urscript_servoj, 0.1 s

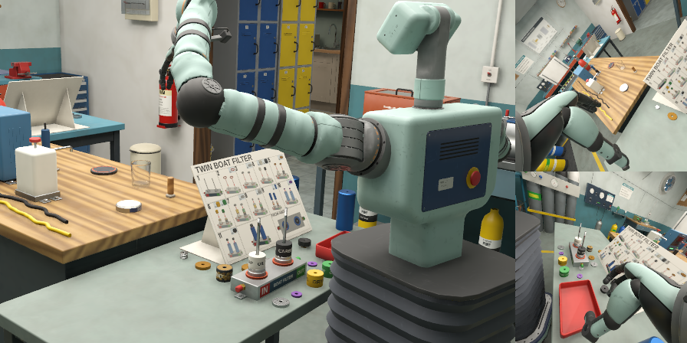R joints 26 68 -18 104 138 -93 3, 380 -271 229, -37 21 -91, 50 87 0, 36, tips 13 6 94, 13 73 95, 5 37 62. L joints 73 97 -31 104 129 -108 65, 428 384 523, 0 0 -100, -100 0 0, 81, tips 13 10 103, 18 -89 104, 3 -90 105. Torso joints 324. Base. Camera -837 1138 722, 76 -60 -26, -61 -79 4
servoj([0.4532, 1.1887, -0.3213, 1.8170, 2.4165, -1.6199, 0.0525]) # right
rq_move(141) # right
set_thumb([0.013, 0.006, 0.094]) # right
set_index([0.013, 0.073, 0.095]) # right
set_middle([0.005, 0.037, 0.062]) # right
servoj([1.2760, 1.7003, -0.5335, 1.8127, 2.2597, -1.8933, 1.1357]) # left
rq_move(0) # left
set_thumb([0.013, 0.010, 0.103]) # left
set_index([0.018, -0.089, 0.104]) # left
set_middle([0.003, -0.090, 0.105]) # left
set_torso([0.324])
set_base([0.000, 0.000, 0.0000])

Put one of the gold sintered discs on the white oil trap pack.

rq_move(140) # right
set_thumb([0.013, 0.006, 0.095]) # right
set_index([0.013, 0.073, 0.094]) # right
set_middle([0.005, 0.037, 0.061]) # right
set_index([0.016, -0.089, 0.104]) # left
set_middle([0.003, -0.071, 0.102]) # left
set_base([0.000, 0.000, -0.0005])
